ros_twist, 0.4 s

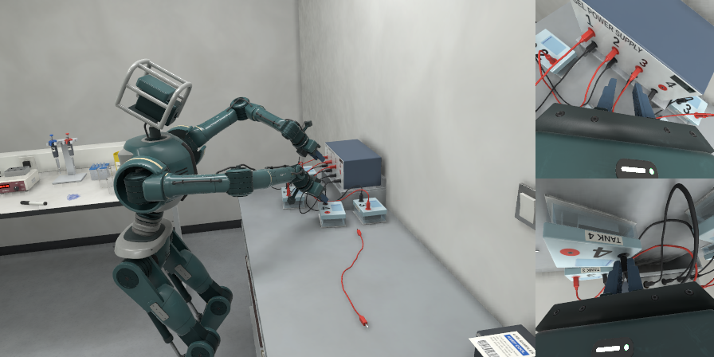R 616 157 80, 50 50 -70, -70 71 1, 11. L 600 328 197, 53 46 -71, 67 -75 1, 30. Base. Camera 625 -1452 765, -13 93 -34, 99 12 -6

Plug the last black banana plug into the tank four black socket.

right_twist: {linear: {x: -0.001, y: -0.003, z: -0.024}, angular: {x: -0.01, y: 0.01, z: 0.00}}
right_gripper: {position: 0.000}
left_twist: {linear: {x: 0.000, y: 0.000, z: 0.000}, angular: {x: 0.00, y: 0.00, z: 0.00}}
left_gripper: {position: 0.030}
cmd_vel: {linear: {x: 0.000, y: 0.000}, angular: {z: 0.000}}
